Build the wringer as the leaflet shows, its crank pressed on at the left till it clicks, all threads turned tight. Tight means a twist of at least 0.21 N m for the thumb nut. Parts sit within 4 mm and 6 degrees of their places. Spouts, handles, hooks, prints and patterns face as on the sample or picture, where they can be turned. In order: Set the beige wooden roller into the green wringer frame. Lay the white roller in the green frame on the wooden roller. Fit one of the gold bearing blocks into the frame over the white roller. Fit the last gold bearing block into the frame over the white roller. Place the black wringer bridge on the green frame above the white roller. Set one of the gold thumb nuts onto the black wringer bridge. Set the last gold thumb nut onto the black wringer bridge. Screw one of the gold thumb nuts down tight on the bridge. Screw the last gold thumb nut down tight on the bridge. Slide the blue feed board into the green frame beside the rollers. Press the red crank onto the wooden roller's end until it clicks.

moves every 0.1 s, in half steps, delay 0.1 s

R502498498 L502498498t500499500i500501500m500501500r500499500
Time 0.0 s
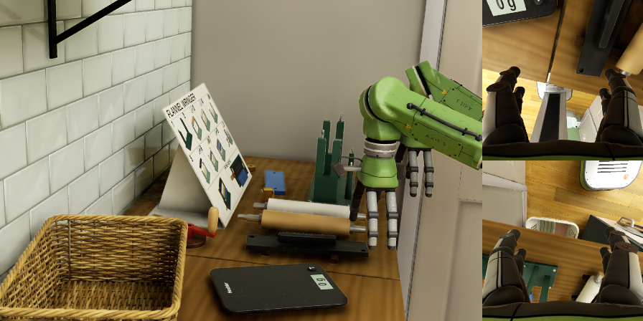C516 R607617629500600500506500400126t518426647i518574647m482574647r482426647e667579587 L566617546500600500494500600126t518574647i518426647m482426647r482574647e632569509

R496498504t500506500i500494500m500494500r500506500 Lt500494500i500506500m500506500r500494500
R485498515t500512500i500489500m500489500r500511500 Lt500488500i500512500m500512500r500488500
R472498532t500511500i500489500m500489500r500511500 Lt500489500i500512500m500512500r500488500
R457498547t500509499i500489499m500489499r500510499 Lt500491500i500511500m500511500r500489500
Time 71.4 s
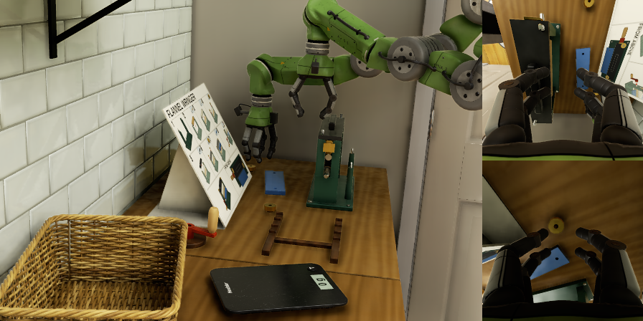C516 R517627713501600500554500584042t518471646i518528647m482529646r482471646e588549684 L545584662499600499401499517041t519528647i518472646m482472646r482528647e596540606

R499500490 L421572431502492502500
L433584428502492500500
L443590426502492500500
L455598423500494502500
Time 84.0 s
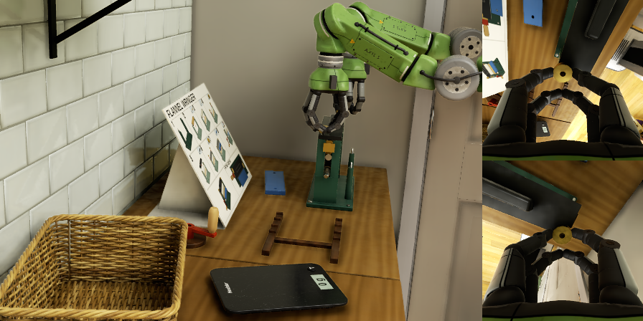C516 R577588698500600499476500597023t518481646i518520646m482507642r482494642e654538693 L553588638500600500599500510022t519519647i518481646m482493642r482506642e623550615

hold
hold
hold
R503498492500546500500 L498500500500546500500
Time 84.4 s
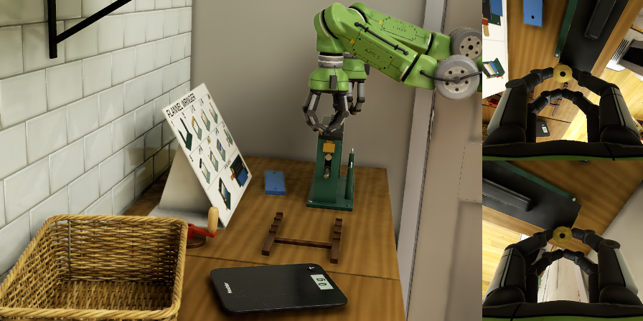C516 R577588698500600499476500597023t518481646i518520646m482507642r482494642e653538694 L553588638500600500599500510022t518519647i518481646m482493642r482506642e623550615

R505498486500594500500 L490502503500594500500
R503498482500614500500 L486502505500616500500
R499498482500616500500 L489500509500618500500
R495498484500616500500 L491500513500620500500
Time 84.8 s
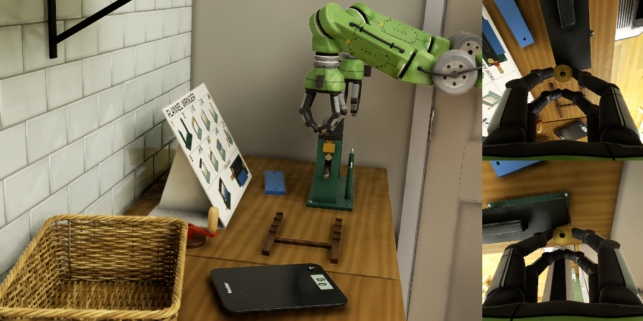C516 R577588695500600500538500592023t518481646i518520646m482507642r482494642e653541692 L550588638500600500586500450022t519519647i518481646m482493642r482506642e621547615

R491498487500616500500 L493500515500620502500
R489498491498616500500 L497500516500618502500
R487498493498616500500 L501502518500618500500
R486498497500616500500 L505502518500618500500
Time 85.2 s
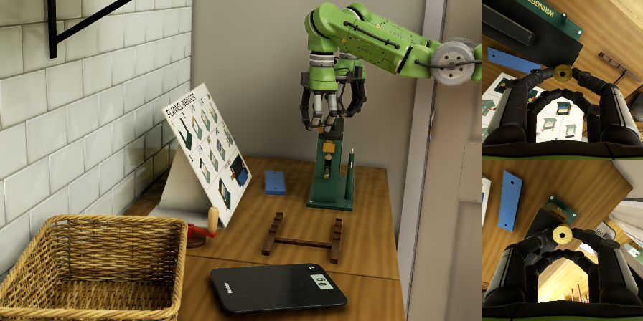C516 R574588693500600500594500533023t518481646i518520646m482507642r482494642e650545691 L548588641500600500519500402022t519519647i518481646m482493642r482506642e620542617

R486498499500616500500 L509500517500618500500
R486498503500616502500 L513500517500618500500
R488498507500616502500 L515502515500618500500
R491498511500616500500e480500505 L519502511500618500500e502496504
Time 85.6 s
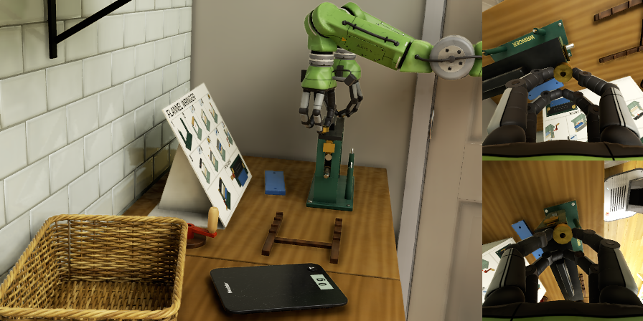C516 R570588693500600500587500451023t518481646i518520646m482507642r482494642e645548691 L549588645500600500439500421022t519519647i518481646m482493642r482506642e620539619

R491498513500616500500e482496507 L521502509500618500500
R495498514500616500500 L522502505500618500500
R499498516500616502500 L522500501500618500500
R501498516500616502500 L522502497500618500500i500519492
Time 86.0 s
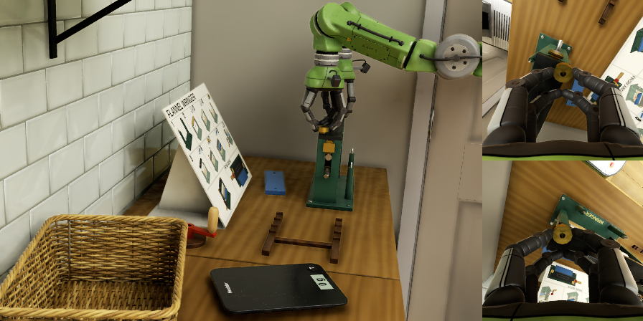C516 R568588696500600500522500402023t518481646i518520646m482507642r482494642e642549693 L552588647500600500400500494022t519519647i518481646m482493642r482506642e623538619

R505498518500614500500 L522502493500618500500
R509498515500616500500 L519502489500618498500
R511498515500616500500 L517502487500616498500
R515498513500616500500 L513502483500616500500
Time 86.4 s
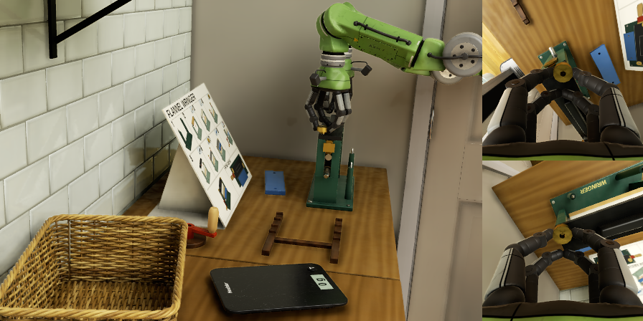C516 R569588700500600500442500419023t518481646i518520646m482507642r482494642e642552694 L556588646500600500430500571022t519519647i518481646m482493642r482506642e627537618

R517498511500614500500 L511502481500616500500
R518498507500614500500 L507500482498618498500e499496492
R520498503500616500500 L503500482498618498500
R520498499500616500500 L499502482500616500500
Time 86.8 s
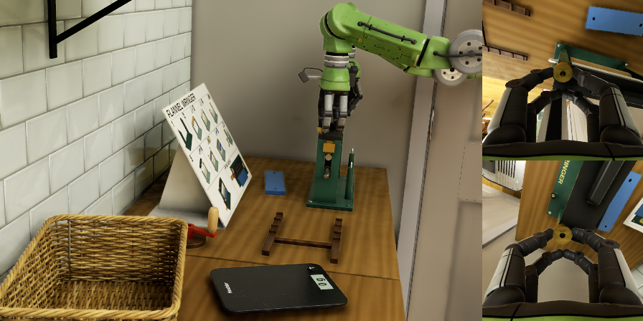C516 R572588701500600500401500488023t518481646i518520646m482507642r482494642e644554695 L557588642500600500506500600022t519519647i518481646m482493642r482506642e629535616

R520498497498616500500 L497500482500608500500
R520498493498616500500 L497500488500570500500e490502497
R517498491500608500500i499479492r500505498 L500502496500528500500
R512498493500570500500
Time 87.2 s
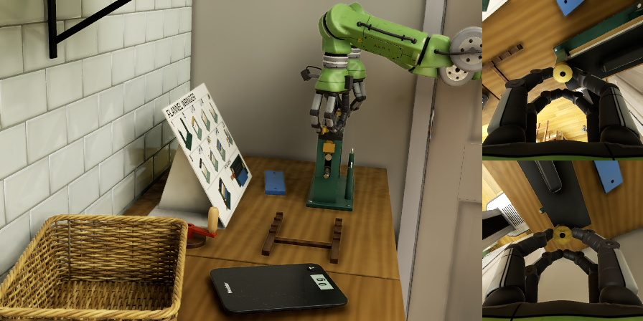C516 R575588700500600500425500566023t518481646i518520646m482507642r482494642e647554695 L556588640500600501563500577022t519519647i518481646m482493642r482506642e629534614

R506498498500528500500 L504500500498500500500
R504498500
hold
Rt500510497i499484495m500496499r500504499 Lt500490496i500515495m500504499r500496498
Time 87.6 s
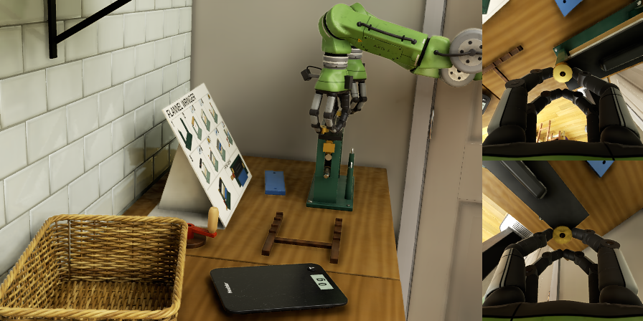C516 R576588700500600500441500580023t518481646i518520646m482507642r482494642e648554694 L556588639500600500564500577022t519519647i518481646m482493642r482506642e629534614

R504498502500496500500t500503499i500494498m500499499r500501499 L504502500500496500500t500496499i500505499m500501500r500499500
R502498502500486500500t500499500i500501500m500501500r500499500 L504502502500484500500t500501500i500499500m500499500r500501500
R498498506500448500500t500499500i500501500r500499500 L507500508500446500500t500501500i500499500r500501500
R493498509500410500500t500498500i500501500m500502500r500498500 L509500513500408500500t500502500i500499500m500498500r500502500
R488498507500390500500t500498500i500501500m500503500r500497500 L507498516500388500500t500502500i500498500m500498500r500502500
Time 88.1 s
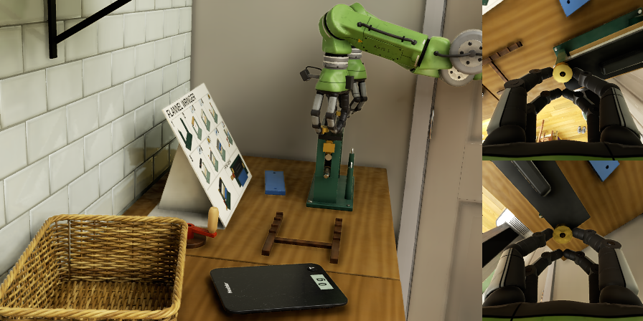C516 R576588700500600500428500570027t518479646i518522647m482508642r482493642e648553695 L556588640500600500551500586026t519520647i518479646m482492642r482507642e629536614

R486498505500386500500t500496499i500504499m500508501r500492501 L505500516500384500500t500505499i500495499m500492501r500509501
R486498503500386500500t500496500i500503500m500512503r500487503 L499498516500384500500t500505500i500495500m500488503r500513503
R486498499500386502500t500498500m500512503r500487503 L497498514500384500500t500503500i500497500m500488503r500514503
R485498493500386502500m500509503r500490503 L493498515500384500500i500500501m500491503r500510503
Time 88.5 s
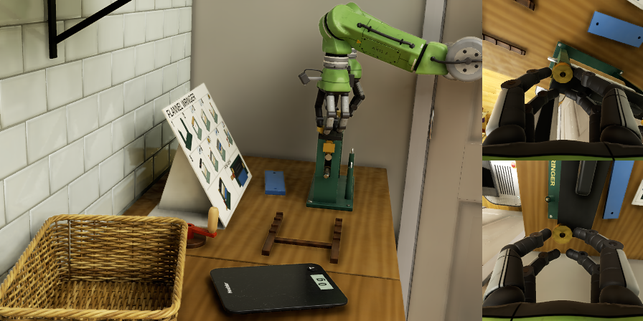C516 R573588702501600500400501496034t518475646i518525646m482515643r482486643e646549695 L557588644500600500472500596035t519525646i518474646m482485643r482514643e628540616

R487498489500386500500m500506502r500494502 L491498513500384500500i500501500m500494502r500506502
R491498487502388500500 L489496509500386502500
R493498486500388500500m500502501r500498501 L488498505500386502500
R497498484500386500500 L486498501500384500500m500499500r500501500
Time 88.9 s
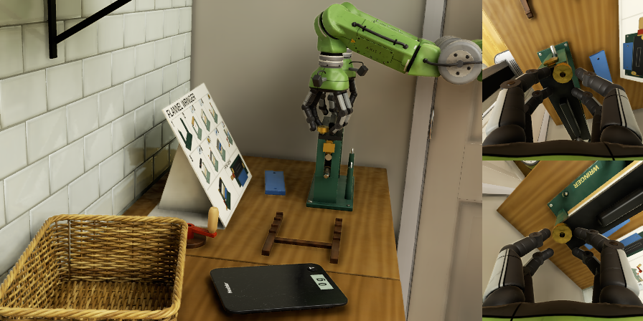C516 R569588700500600500435500424035t518475646i518525647m482524646r482476646e644544694 L554588647500600500410500543036t519526647i518474647m482476646r482524646e625542619

R499498482500386502500m500501500r500499500 L486498497500384500500m500499500r500501500
R503498482500386502500 L487498493500384500500
R507498482500386500500 L489498491500384502500
R511498483500386500500 L491498489500386502500
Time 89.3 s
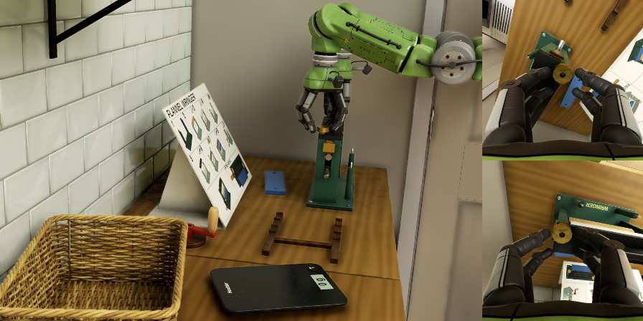C516 R568588697500600500512500401035t518474646i518525647m482525647r482475647e645541693 L551588646500600500408500461036t519526647i518474646m482475646r482525647e621542619

R513498485500386500500 L493498486500384500500
R515498487502388500500 L495498482500384500500
R517498489502386500500 L499498480500384502500
R520498493500386500500 L503498482500386502500
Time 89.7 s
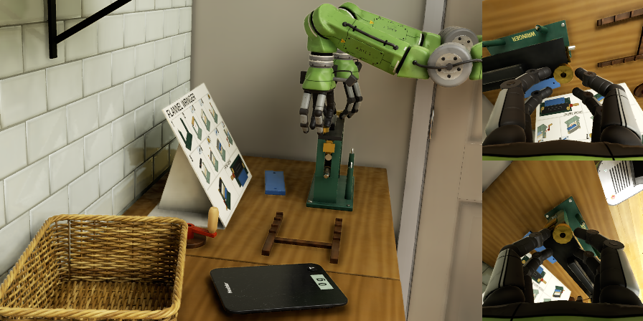C516 R570588694500600500581500442035t518474646i518525647m482525646r482475647e647537692 L548588644500600500467500406036t519526647i518474646m482475646r482525647e619543618

R522498499500386500500e512500501 L507496482500386500500
R520498503500388500500e510510501 L511496483500384500500e494508496
R520500505500388500500e508506503 L513498485500384500500e503514492
R517498509500386500500e508502503 L515496487500386502500e500508496
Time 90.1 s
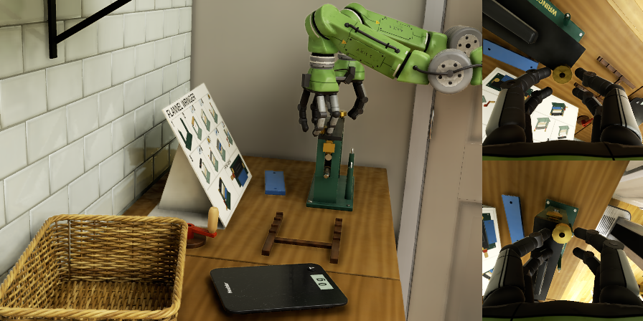C516 R574588693500600500598500520035t518474646i518525647m482525646r482475647e650538691 L549589640500600500548500412036t519526647i518474646m482475646r482525647e619547617

R517500509500386500500e506504506 L519500489500386500500
R513496513500386500500e504502506 L520498493500384500500e502508496
R513500513502394500500e502500506 L520500495500392500500
R507498510500432500500e498496504 L514496497500432502500
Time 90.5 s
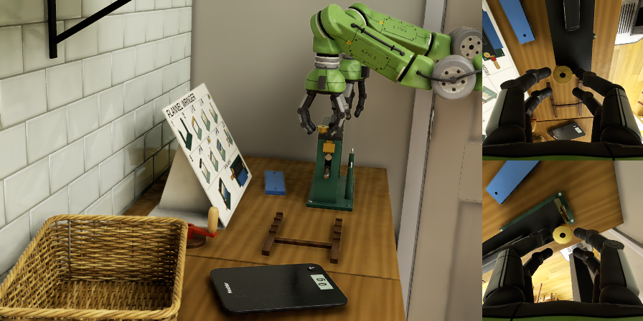C516 R576588695500600500552500585035t518474646i518525647m482525646r482475646e653538692 L551589638500600500597500477036t519526647i518474646m482475646r482525647e621550615

R504500502500472500500e496498502 L510500499500474500500
R502498500
hold
hold
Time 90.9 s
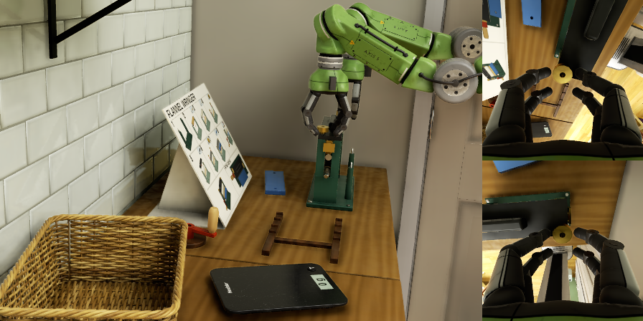C516 R577588696500600500523500597035t518474646i518525647m482525646r482475646e654538692 L553588638500600500600500508036t519526647i518474646m482475646r482525647e622552615

hold
hold
L506496500
hold
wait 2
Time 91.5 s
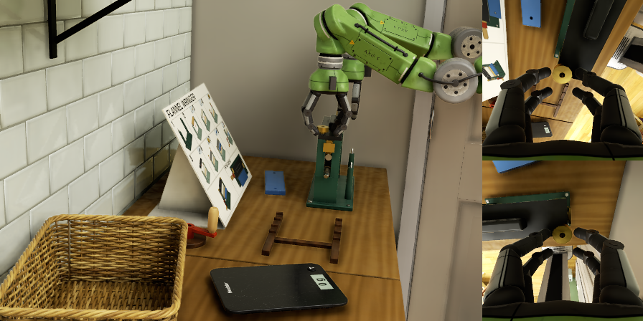C516 R577588696500600500524500597035t518474646i518525647m482525646r482475646e654538693 L553588638500600500600500507036t519526647i518474646m482475646r482525647e622552615

R504498498500504500500t500505500i500494500m500495500r500505500 L504498498500504500500t500494500i500505500m500505500r500494500
R504498498500510500500t500510500i500489500m500490500r500511500 L502498498500508500500t500488500i500511500m500511500r500489500
R502498498500518500500t500503500i500498499m500498500r500502500 L502496498500516500500t500497499i500504499m500503499r500496499
R502500496500530500500t500503499i500493498m500494498r500506498 L500496500500530500500t500495498i500510497m500509497r500491497
R499500490500564500500t500508496i500486494m500489495r500511495 L494498500500566500500t500490495i500517493m500514494r500486494
